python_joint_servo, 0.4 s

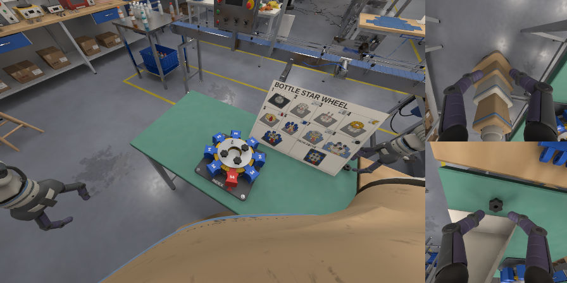R joints 84 88 -134 51 -43 41 -72, 169 -708 54, 14 17 -98, -76 65 0, 42, tips 0 -29 146, 0 29 146. L joints 107 58 -117 129 -75 -1 -55, 288 345 153, 0 0 -100, 83 -56 0, 47, tips 0 32 146, 0 -32 146. Torso joints 581. Base. Head -17 54. Camera 84 -23 620, 55 -17 -81, -30 -95 0
right.servo_j([1.473, 1.534, -2.339, 0.891, -0.746, 0.712, -1.260])
right.gripper.move(0.042)
right.move_thumb(0.000, -0.029, 0.146)
right.move_index(0.000, 0.029, 0.146)
left.servo_j([1.870, 1.018, -2.040, 2.258, -1.306, -0.025, -0.967])
left.gripper.move(0.047)
left.move_thumb(0.000, 0.032, 0.146)
left.move_index(0.000, -0.032, 0.146)
torso.move(0.581)
base.move(0.000, 0.000, 0.000)
head.move(-0.301, 0.950)

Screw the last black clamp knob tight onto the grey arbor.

right.servo_j([1.480, 1.536, -2.333, 0.902, -0.754, 0.699, -1.260])
right.move_index(0.000, 0.029, 0.147)
left.servo_j([1.870, 1.018, -2.040, 2.257, -1.305, -0.024, -0.968])
left.gripper.move(0.048)
head.move(-0.299, 0.950)
